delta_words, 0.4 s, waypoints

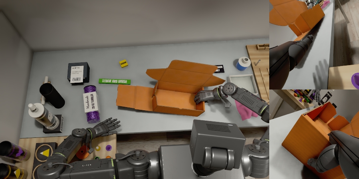R 310 1294 503, -27 96 -2, -96 -27 -2, 4, tips 11 31 103, 17 47 105, 3 47 104, -10 47 102, -24 45 92. L -205 1259 323, 16 98 10, -81 19 -55, 23, tips 47 -87 63, 22 -118 85, 3 -128 87, -15 -121 82, -34 -105 70. Base. Camera 2113, -4 91 42, 100 5 0

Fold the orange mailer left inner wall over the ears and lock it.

R down 3 near 1 tipnear 1 ccw 1 tipleft 4 close 4t501526487i500487494m500495498r500499500l500499500 L away 1 tipaway 0 close 1i500499498m500497496r500500500l500500501 B500500500
